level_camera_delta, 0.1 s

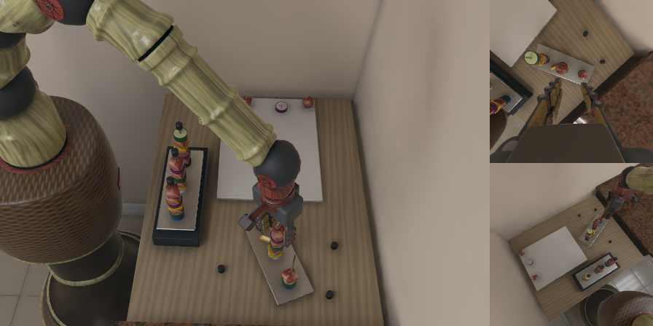R 85 924 479, 8 100 5, 71 -3 -70, 42. Base. Camera 1138, 1 81 58, 100 -1 0

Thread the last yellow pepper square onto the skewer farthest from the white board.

R488500506501483496500 B500500500
